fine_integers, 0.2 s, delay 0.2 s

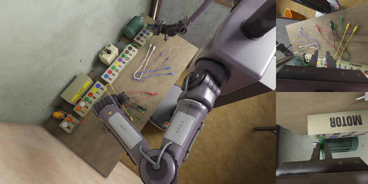R 537 -230 900, 87 0 -50, 0 100 0, 12. L 303 363 1104, -4 -50 -87, 19 85 -50, 24. Base. Camera 173 486 1939, 11 -23 -97, -81 -59 5
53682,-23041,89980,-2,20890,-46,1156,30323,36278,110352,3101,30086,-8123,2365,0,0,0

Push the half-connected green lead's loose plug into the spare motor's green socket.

53392,-23001,88455,-18,20943,-31,40,30319,36298,110332,3099,30088,-8133,2365,-1,8,-1
